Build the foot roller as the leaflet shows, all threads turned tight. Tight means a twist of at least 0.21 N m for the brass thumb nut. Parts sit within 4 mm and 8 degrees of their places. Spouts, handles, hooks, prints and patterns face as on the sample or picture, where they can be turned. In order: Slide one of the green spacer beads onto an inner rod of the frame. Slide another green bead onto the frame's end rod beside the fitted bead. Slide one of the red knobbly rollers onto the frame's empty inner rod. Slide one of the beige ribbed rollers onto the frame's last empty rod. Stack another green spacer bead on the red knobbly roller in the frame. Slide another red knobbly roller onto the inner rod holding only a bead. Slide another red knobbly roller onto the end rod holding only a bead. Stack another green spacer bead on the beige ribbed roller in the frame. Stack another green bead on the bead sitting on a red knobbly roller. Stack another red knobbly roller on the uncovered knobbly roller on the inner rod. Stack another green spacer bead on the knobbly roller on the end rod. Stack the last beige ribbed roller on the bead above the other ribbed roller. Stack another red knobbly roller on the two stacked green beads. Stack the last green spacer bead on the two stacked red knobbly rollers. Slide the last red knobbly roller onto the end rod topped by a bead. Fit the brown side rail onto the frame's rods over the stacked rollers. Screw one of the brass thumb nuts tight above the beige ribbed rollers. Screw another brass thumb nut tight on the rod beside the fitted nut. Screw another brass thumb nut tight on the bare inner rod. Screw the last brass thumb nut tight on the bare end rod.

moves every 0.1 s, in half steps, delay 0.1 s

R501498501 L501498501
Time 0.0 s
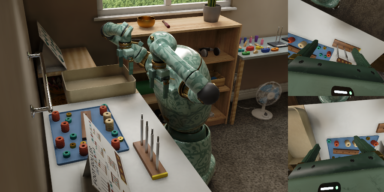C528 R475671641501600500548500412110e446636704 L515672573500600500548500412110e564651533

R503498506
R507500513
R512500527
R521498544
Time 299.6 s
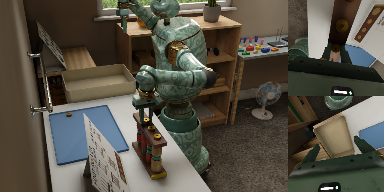C528 R469636714500600500515500401110e468602783 L502689538501600500403501474028e567648563

L500500500500606500500e500514500
L500500500500608500500
L500500500500608500500
L500500500500606500500
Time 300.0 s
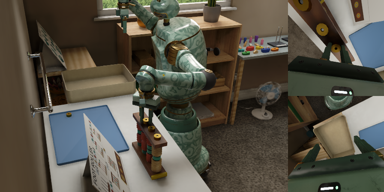C528 R469637714500600500515500401110e468602783 L502690538501600500415501552028e567650563

L500500500500606500500e496512498
L500500500500608500500
L500500500500600500500
L500500500500562500500
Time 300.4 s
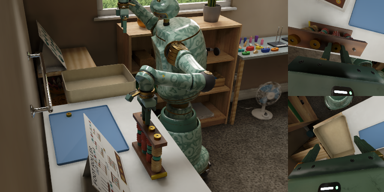C528 R469636714500600500515500401110e468602783 L502690538501600500488500599028e566652563

L500500500500522500500
hold
hold
L500500500500500500514
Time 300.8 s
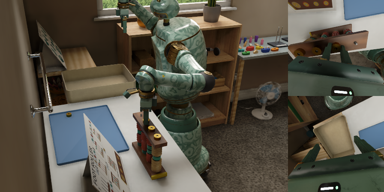C528 R469636714500600500515500401110e468602783 L502690538501600500506500600028e566652563

hold
hold
hold
L503498501498492501500
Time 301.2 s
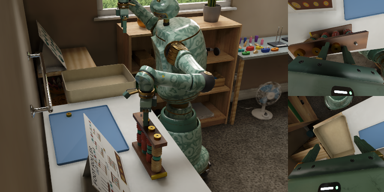C528 R469636714500600500515500401110e468602783 L501690538501600500506500600042e566652563

L503498501500456500500e502500499
L500500500500416500500
L500500500500396500500
L500500500500392500500e502496499
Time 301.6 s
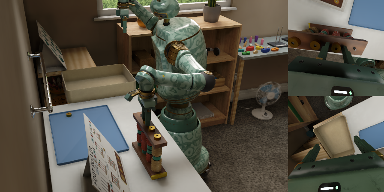C528 R469636714500600500515500401110e468602783 L501690538501600500464500593042e567652563

L500498500500392500500
L500498500500394500500
L501500502500394500500
L501500502500394500500
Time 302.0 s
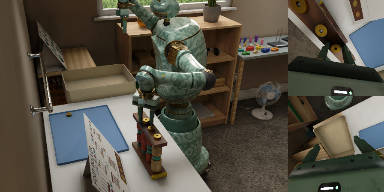C528 R469636714500600500515500401110e468602783 L501690538501600500408501539042e567650563

L501498502500394500500e500494500
L500498500500392500500
L500500500500394500500
L503500501500394500500
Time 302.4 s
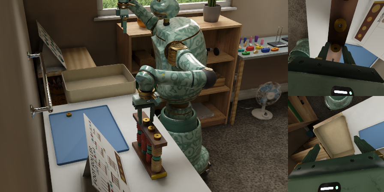C528 R469636714500600500515500401110e468602783 L501690538501600500408500460042e567648563

L501498502500392500500e500494500
L500498500500392500500
L500500500500394500500
L503500501500394500500
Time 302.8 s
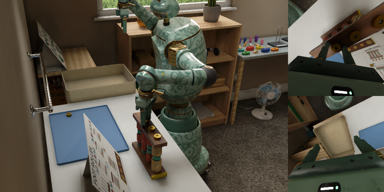C528 R469636714500600500515500401110e468602783 L501690538501600499465500406042e568646564

L501498502500394500500e500494500
L500498500500392500500
L500500500500392500500
L502500499500394500500
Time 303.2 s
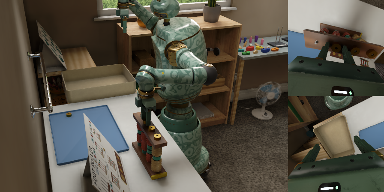C528 R469636714500600500515500401110e468602783 L501690538501600499552499415042e568642564

L500498500500394500500e501490502
L501498502501392502500
L501500502501394502500e504490502
L503498501500394500500
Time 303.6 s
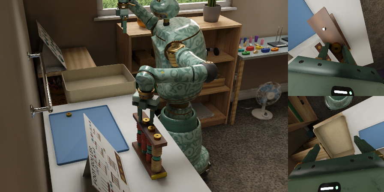C528 R469636714500600500515500401110e468602783 L502690538501600500595499469042e568640564

L502498499500394500500
L500500500500400500500e501490502
L500500500500438500500
L501498502500478500500
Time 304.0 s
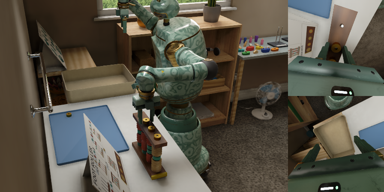C528 R469636714500600500515500401110e468602783 L501690538501600500591499541042e568638564

L501498502
L501500502500500500460
L500500500500502500460
L500500500500502500472
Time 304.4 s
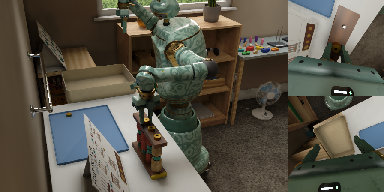C528 R469636714500600500515500401110e468602783 L502689538501600500589499545028e568637564

hold
L500500500500506500500
L500500500500544500500
L500500500500586500500
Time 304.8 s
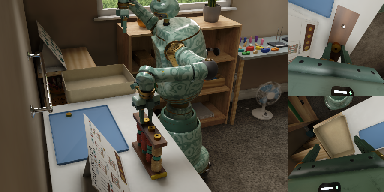C528 R469636714500600500515500401110e468602783 L502689538501600500592499539028e568637564

L500500500500604500500e502514499
L500500500500606500500
L500500500500606500500e498520497
L500500500500606500500
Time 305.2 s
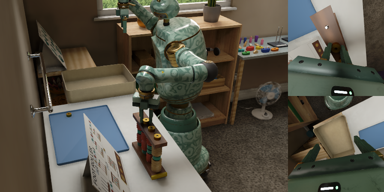C528 R469636714500600500515500401110e468602783 L502690538501600500594499465028e568640564

L500500500500608500500
L500500500500608500500
L500500500500608500500e499516498
L500500500500606500500
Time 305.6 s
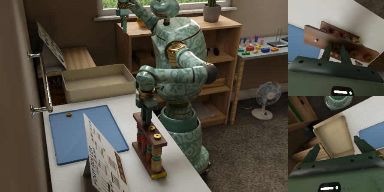C528 R469636714500600500515500401110e468602783 L502690538501600499529499404028e568644564

L498500501500606500500
L498500501500608500500
L498500501500608500500e500512500
L498500501500606500500
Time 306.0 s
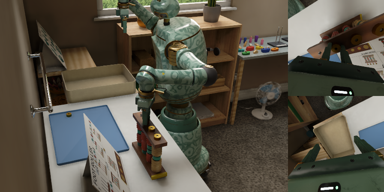C528 R469636714500600500515500401110e468602783 L502690538501600499461500408028e568645564

L498500501500606500500
L500500500500606500500e496514498
L500500500500608500500
L498500501500608500500
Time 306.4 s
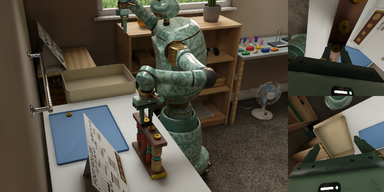C528 R469636714500600500515500401110e468602783 L502690538501600500407501464028e568647563

L500500500500608500500
L500500500500606500500
L500500500500606500500e496516498
L500500500500606500500
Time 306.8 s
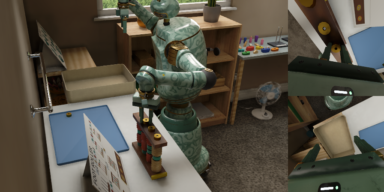C528 R469636714500600500515500401110e468602783 L502690538501600500414501552028e567650563

L500500500500608500500
L500500500500608500500
L500500500500606500500
L500500500500600500500e496512498
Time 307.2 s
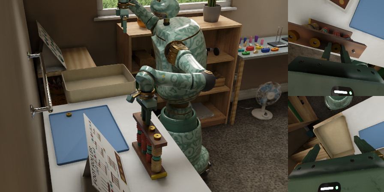C528 R469636714500600500515500401110e468602783 L502690538501600500468500595028e567651563

L500500500500562500500
L500500500500522500500
hold
hold
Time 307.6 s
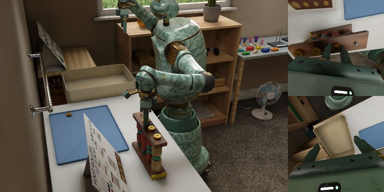C528 R469636714500600500515500401110e468602783 L502690538501600500506500600028e566653563

hold
hold
L500500500500500500514
hold
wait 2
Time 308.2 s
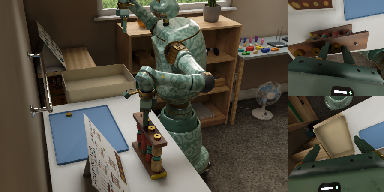C528 R469636714500600500515500401110e468602783 L501690538501600500506500600042e566653563

L503498501500476500500
L503498501500434500500
L500500500500406500500
L500500500500398500500e502494499
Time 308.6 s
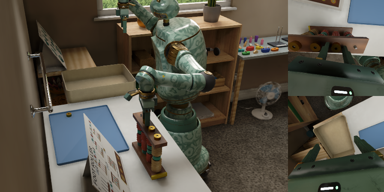C528 R469636714500600500515500401110e468602783 L502690538501600500474500597042e567652563

L500498500500396500500
L500498500500396500500
L501500502499396498500
L501500502500396500500e505496502
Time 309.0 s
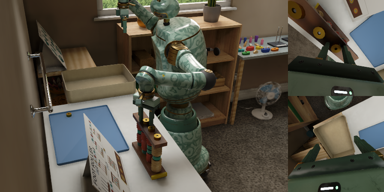C528 R469636714500600500515500401110e468602783 L501690538501600500409501542042e567649563

L501498502500396500500
L500498500500396500500
L500500500500396500500
L500500500500394500500e503496501
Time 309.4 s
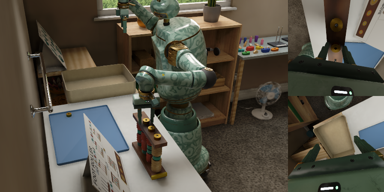C528 R469636714500600500515500401110e468602783 L501690538501600500403501475042e567648563

L501498502500396500500
L501498502500396500500
L503500501500396500500
L500500500500396500500e500494500
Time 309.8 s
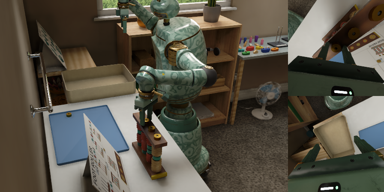C528 R469636714500600500515500401110e468602783 L502690538501600500458500409042e568645564

L500498500500396500500
L500498500500396500500
L503500501500396500500
L502500499500396500500e501490502
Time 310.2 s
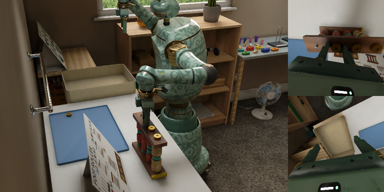C528 R469636714500600500515500401110e468602783 L501690538501600499525499403042e568644564

L500498500500396500500
L500498500500396500500e497494499
L501498502500396500500
L503498501501396502500
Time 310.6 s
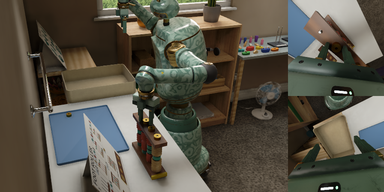C528 R469636714500600500515500401110e468602783 L501690538501600499591499458042e568641564

L503500501500418500500
L500500500500460500500
hold
hold
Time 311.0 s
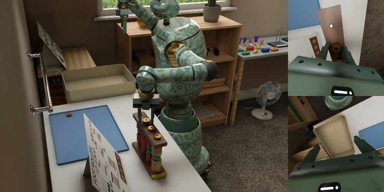C528 R469636714500600500515500401110e468602783 L501690538501600500600499495042e568639564

L501498502500502500460
L501498502500500500460
L500500500500500500462
L500500500
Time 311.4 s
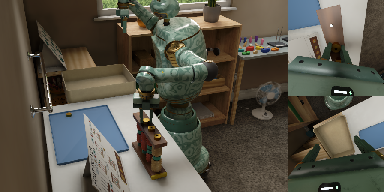C528 R469636714500600500515500401110e468602783 L502690538501600500600499495028e568639564

L500500500500524500500
L500500500500566500500e499514498
L500500500500594500500
L500500500500604500500
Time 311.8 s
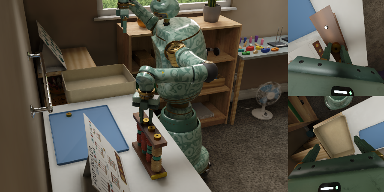C528 R469636714500600500515500401110e468602783 L502690538501600499593499463028e568640564

L500500500500604500500e499514498
L500500500500604500500
L500500500500604500500
L500500500500604500500
